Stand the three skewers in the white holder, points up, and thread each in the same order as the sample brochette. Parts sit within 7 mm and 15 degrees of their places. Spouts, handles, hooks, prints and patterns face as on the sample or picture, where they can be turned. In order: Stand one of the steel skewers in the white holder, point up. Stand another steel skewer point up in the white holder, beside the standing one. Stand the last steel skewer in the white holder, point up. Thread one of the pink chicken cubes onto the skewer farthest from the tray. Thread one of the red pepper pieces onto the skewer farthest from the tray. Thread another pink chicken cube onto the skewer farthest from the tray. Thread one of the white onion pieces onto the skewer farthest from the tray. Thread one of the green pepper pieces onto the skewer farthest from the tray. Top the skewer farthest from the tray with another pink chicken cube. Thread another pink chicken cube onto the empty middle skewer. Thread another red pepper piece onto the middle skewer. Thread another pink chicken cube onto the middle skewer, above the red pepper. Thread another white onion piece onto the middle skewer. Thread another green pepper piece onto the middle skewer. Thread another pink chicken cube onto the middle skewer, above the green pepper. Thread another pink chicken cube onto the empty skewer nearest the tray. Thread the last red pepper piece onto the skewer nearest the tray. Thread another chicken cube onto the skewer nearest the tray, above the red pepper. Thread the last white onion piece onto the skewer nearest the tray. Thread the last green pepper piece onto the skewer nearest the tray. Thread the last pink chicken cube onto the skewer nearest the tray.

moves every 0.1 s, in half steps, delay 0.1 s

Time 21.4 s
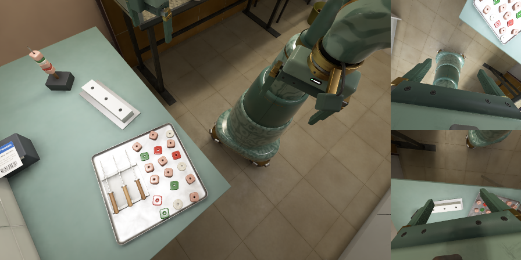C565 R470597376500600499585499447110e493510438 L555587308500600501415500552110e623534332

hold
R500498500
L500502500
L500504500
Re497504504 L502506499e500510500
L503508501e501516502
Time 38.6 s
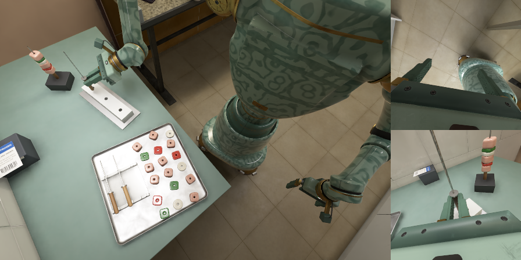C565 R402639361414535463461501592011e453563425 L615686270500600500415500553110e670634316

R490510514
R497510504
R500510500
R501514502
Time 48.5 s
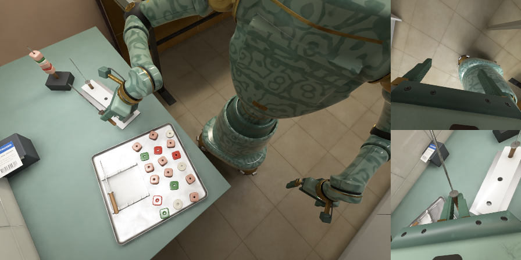C565 R430635324426564479494524597011e454605404 L615686270500600500415500553110e670634316

R484502547510478528500
R486502546510480528500
R486506546511480530500
R486508546511480530500
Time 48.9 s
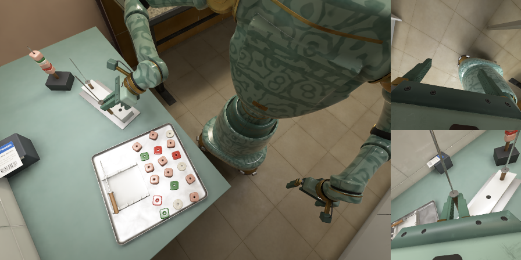C565 R426636335416546470472511595011e453592419 L615686270500600500415500553110e670634316

R487508540508482525500
R492506531506486520500
R496502518504492512500
R498500505
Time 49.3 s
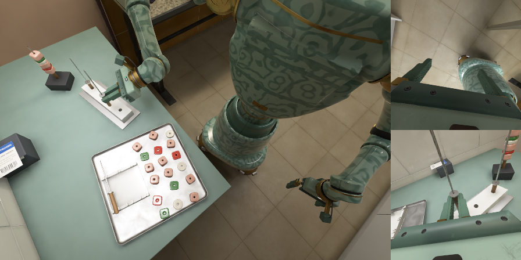C565 R424637342414535463461501592011e454585424 L615686270500600500415500553110e670634316

hold
hold
R487502518
R475506534
R471506540
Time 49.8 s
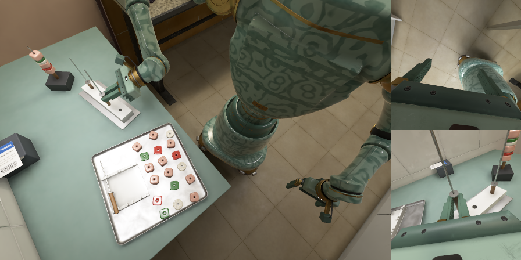C565 R423638344414535463461501592011e454583425 L615686270500600500415500553110e670634316

R474506536
R482508525
R490510512
R496510505
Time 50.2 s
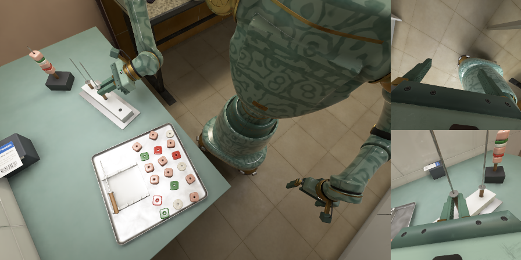C565 R417640351414535463461501592011e454575427 L615686270500600500415500553110e670634316

R501512502
R503514501
R500514500
R500508500
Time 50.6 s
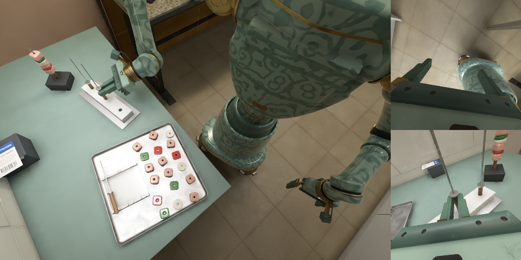C565 R417642351414535463461501592011e454577427 L615686270500600500415500553110e670634316

hold
hold
R500512500
R500526500
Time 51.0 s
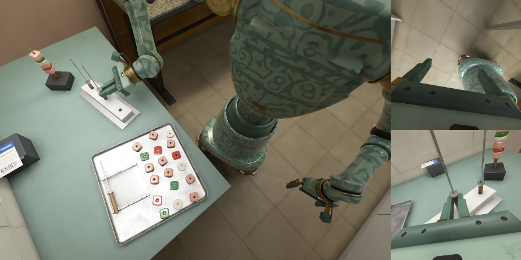C565 R417644351414535463461501592011e454578427 L615686270500600500415500553110e670634316

R500530500
R500526500
R500514500
R501508502500500500500
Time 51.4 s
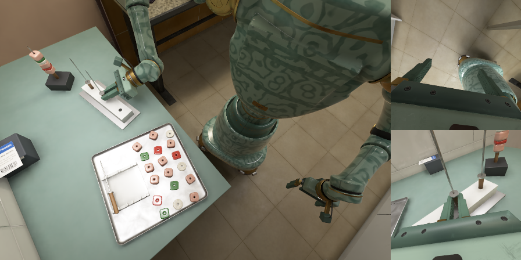C565 R417649351414535463461501592011e454583426 L615686270500600500415500553110e670634316

hold
hold
R500504500
R500502500501500497521
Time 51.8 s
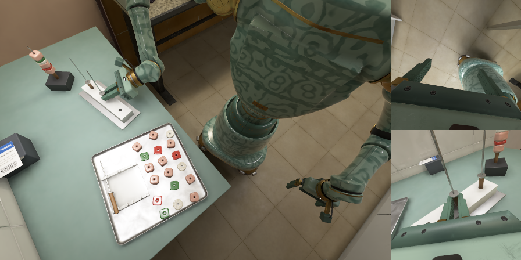C565 R417649351413534463461501592011e454584426 L615686270500600500415500553110e670634316

R500500500
hold
hold
hold
hold
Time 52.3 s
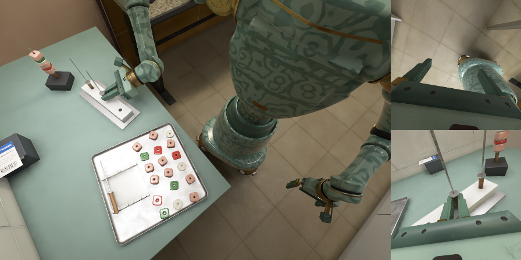C565 R417649351414534463461501592011e454583426 L615686270500600500415500553110e670634316

hold
hold
R505498504
R530492514
R556484521499500498500
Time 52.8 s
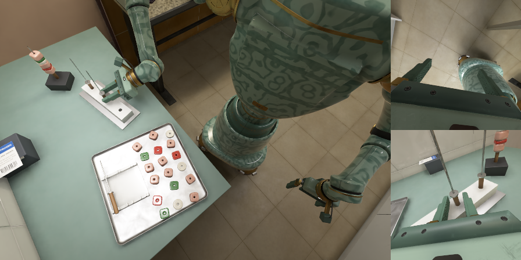C565 R417649352414535463461501592032e454583426 L615686270500600500415500553110e670634316

R565482507495506491500
R558484486493514483500
R535490464492518475500
R514496450490520472490
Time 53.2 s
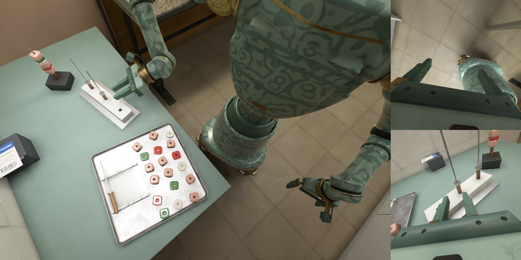C565 R430646353415540466466506594032e454583427 L615686270500600500415500553110e670634316

R505500445490520472500
R504500444490520472500
R506500443490520472500
R505500441490520472500
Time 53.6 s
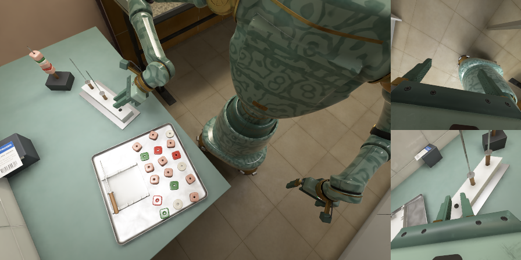C565 R432646341421556475484519597022e454594421 L615686270500600500415500553110e670634316

R505502441490520472500
R506502443490520472500
R508500442490520472500
R508500442490520472500
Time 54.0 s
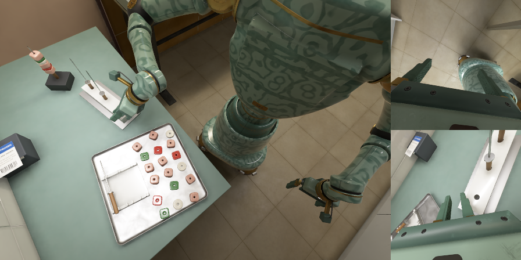C565 R433646328432571482504528596022e455606409 L615686270500600500415500553110e670634316

R508502442490520472500
R508502442488520472500
R508502442488520472500
R507502440490522472500
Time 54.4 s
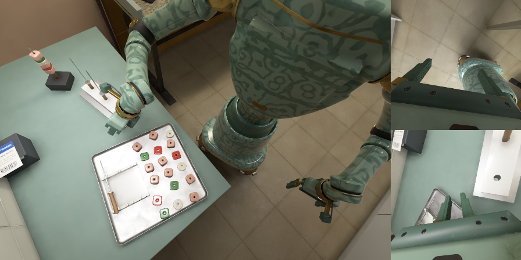C565 R435647315446583486525532591022e457613394 L615686270500600500415500553110e670634316

R507502440491520473500
R507500440490520472500
R510500441490520472500
R510500441488520472500
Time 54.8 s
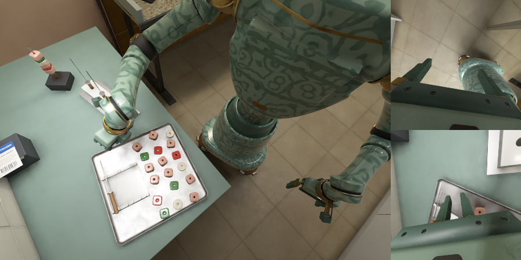C565 R436647299466593486549530582022e460615375 L615686270500600500415500553110e670634316

R509500439488520472500
R507500440490520472500
R509500439490520472500
R509500439489520474500
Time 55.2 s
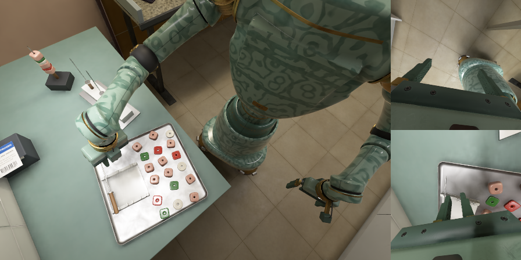C565 R438647286485597483567522571022e463613362 L615686270500600500415500553110e670634316

R508498437489522474500
R506496438488522472500
R506498438488520472500
R507498440489520474500
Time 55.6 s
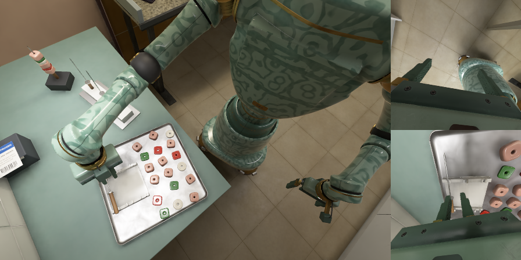C565 R440647273501597477580513559022e466609352 L615686270500600500415500553110e670634316

R506498447491518478500
R503498458491514482500
R500498478495508491500
hold
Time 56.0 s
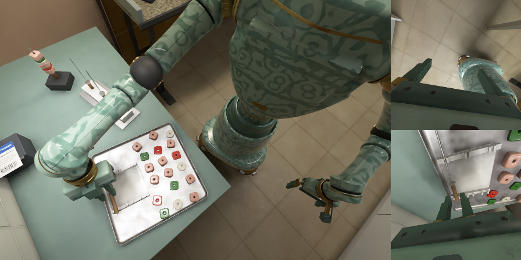C565 R442647261516594470588501548022e469601341 L615686270500600500415500553110e670634316

hold
R498500501498500501500
hold
hold
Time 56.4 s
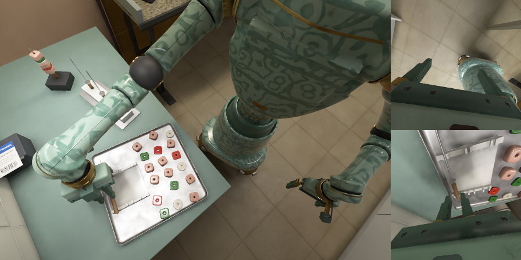C565 R442647261516594469588500547022e470600340 L615686270500600500415500553110e670634316

R500522500
R500546500
R500548500
R499536503
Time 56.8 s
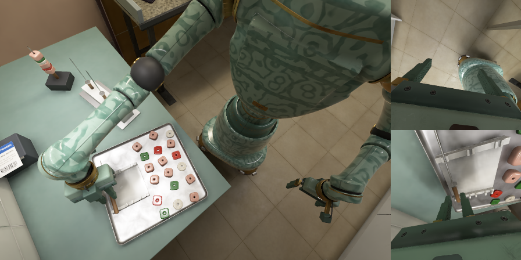C565 R442654260516594469588500547022e471601339 L615686270500600500415500553110e670634316

R501522502
R500512500
R500504500
hold
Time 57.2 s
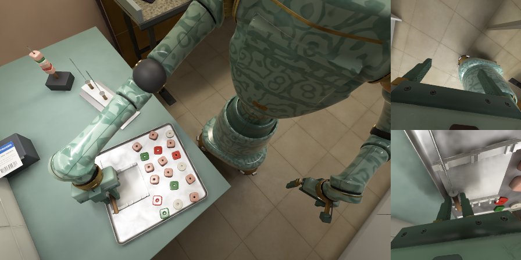C565 R441658260516594469588500547022e472601339 L615686270500600500415500553110e670634316

hold
R500498500500500500478
hold
hold
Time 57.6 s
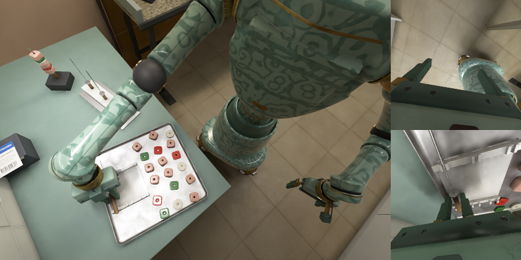C565 R442658260516594469588500547011e472601338 L615686270500600500415500553110e670634316

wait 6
R501498502
hold
hold
hold
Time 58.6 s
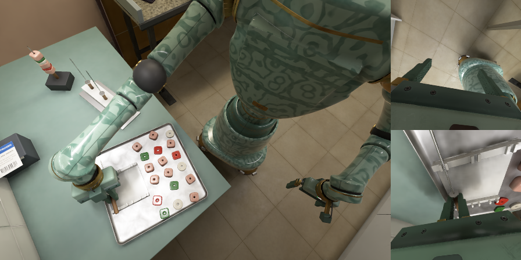C565 R442658261516594469588500547011e472601339 L615686270500600500415500553110e670634316

R500466504502498504500
R499438512502494508500
R500450530506488515500
R500472543510482524500
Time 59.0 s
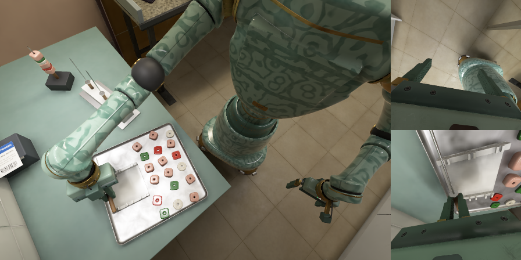C565 R441650262512595470587504549011e470602341 L615686270500600500415500553110e670634316

R498484548510478528500
R499488550511478530500
R498490548512478528500
R496490549513478529500
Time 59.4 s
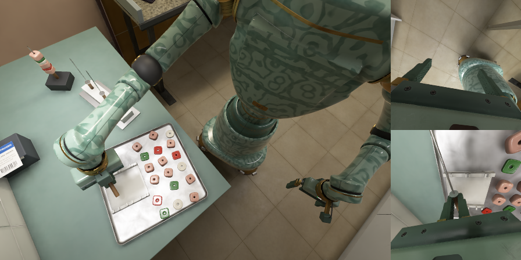C565 R441646274493598479574519565011e466610353 L615686270500600500415500553110e670634316

R498490548511478530500
R498490548510478528500
R497490547512480528500
R497492547513478529500
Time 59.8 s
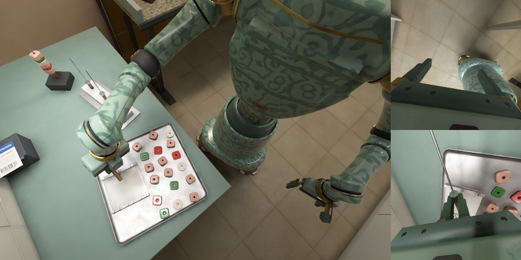C565 R440644283476596484559528576011e464613360 L615686270500600500415500553110e670634316

R498492548511478530500
R498490548511478530500
R497490547513480529500
R496490545512480528500
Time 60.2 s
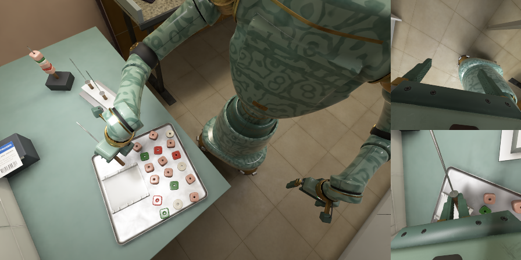C565 R440643294456589486538532587011e461614370 L615686270500600500415500553110e670634316

R498490544510478528500
R499492546511480530500
R499492546511480530500
R498492544510480528500
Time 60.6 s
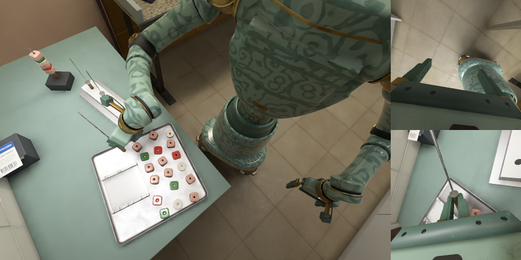C565 R439641304439578485516531594011e458614380 L615686270500600500415500553110e670634316

R498492544510478528500
R499492546511478530500
R501492545511480530500
R500494543510480528500
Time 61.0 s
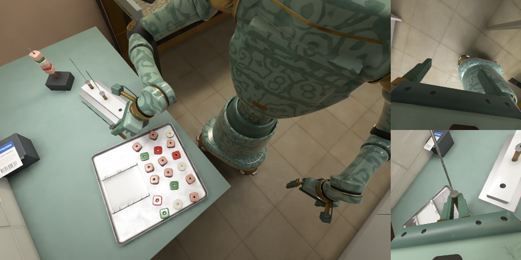C565 R439639314426564479494525597011e456611392 L615686270500600500415500553110e670634316

R500494543510480528500
R502494542510480528500
R502494542511480530500
R502494542513480529500
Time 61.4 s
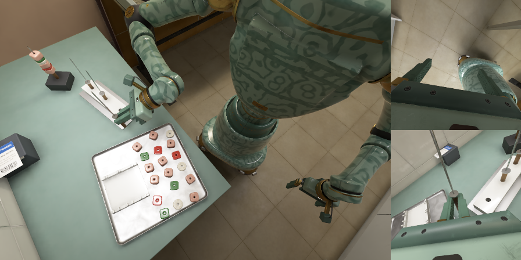C565 R439638323417548471474513596011e454606403 L615686270500600500415500553110e670634316

R502494538510482524500
R502496530506486520500
R501498515504492512500
hold
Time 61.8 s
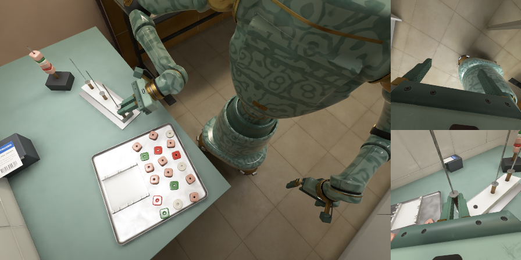C565 R440637330414535463461501592011e453600412 L615686270500600500415500553110e670634316

R500498500
hold
R497498504
R489502517
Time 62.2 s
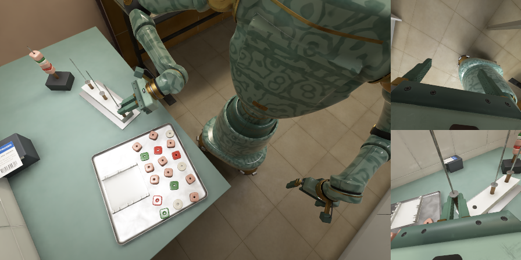C565 R440637330414535463461501592011e453599412 L615686270500600500415500553110e670634316

R478506532
R472508537
R472508537
R480508526
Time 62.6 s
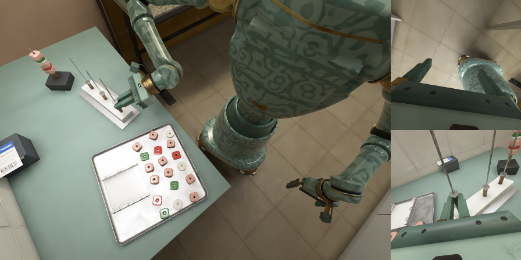C565 R434638337414535463461501592011e453593417 L615686270500600500415500553110e670634316

R491510514
R497510504
R498510501
R501512502
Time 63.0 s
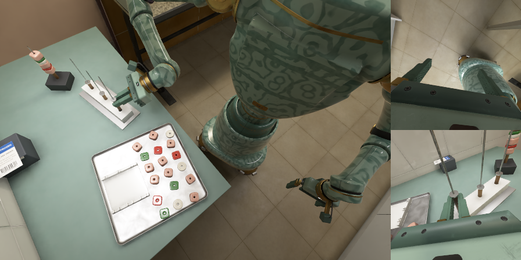C565 R432641339414535463461501592011e453590420 L615686270500600500415500552110e670634316

R503514501
R500510500
R500504500
hold
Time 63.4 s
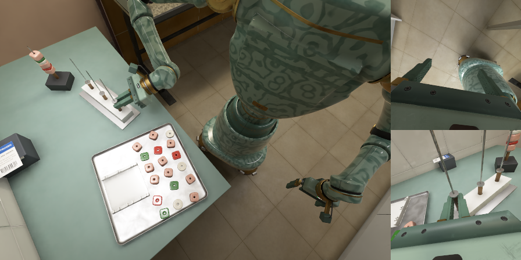C565 R432643340414535463461501592011e453592419 L615686270500600500415500553110e670634316

hold
R501512502
R501526502
R500530500
R500526500
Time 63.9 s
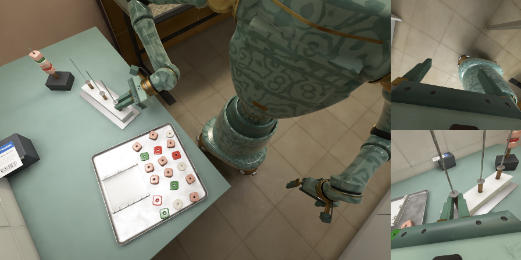C565 R432646340414535463461501592011e454593419 L615686270500600500415500553110e670634316

R501514502
R503504501
hold
hold
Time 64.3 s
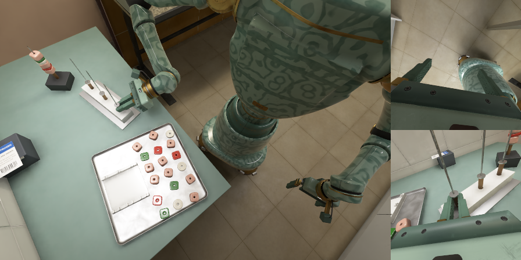C565 R432649339414534463461501592011e454596418 L615686270500600500415500553110e670634316

R501502502
R501498502499500498521
hold
hold
hold
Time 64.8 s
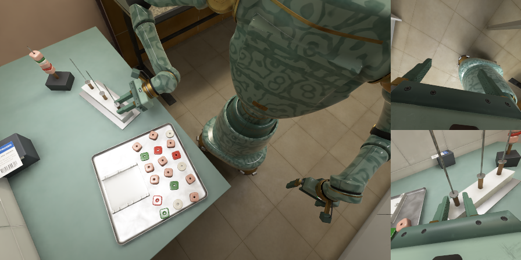C565 R432649340414535463461501592032e454595418 L615686270500600500415500552110e670634316

R505498502
R529492512
R558484520502500499507
R580484506504498495500
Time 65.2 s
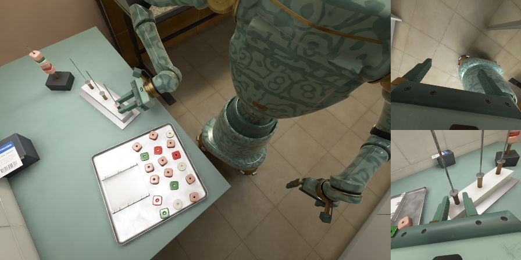C565 R435648341414535463461501592032e454595419 L615686270500600500415500553110e670634316

R590488482506496490500e507542478
R582496450510492484500
R571504425513490477500
R570506414514490475500
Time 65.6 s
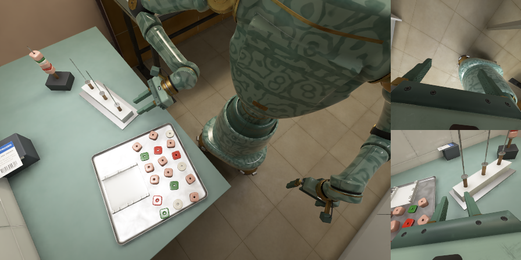C565 R453646337418543462458500591039e456604414 L615686270500600500415500553110e670634316

R567506413515490476500
R570506414515490476500e533566408
R570506414513490477500e539558405
R568504415513490477500e546548406
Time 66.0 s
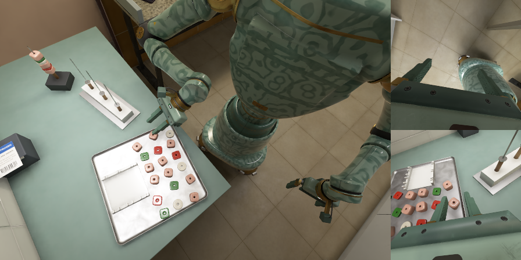C565 R469648318431562462451498587039e462620396 L615686270500600500415500553110e670634316

R569504417514490475500e550540406
R570504418514490475500
R570506418513490477500
R571504416513490477500
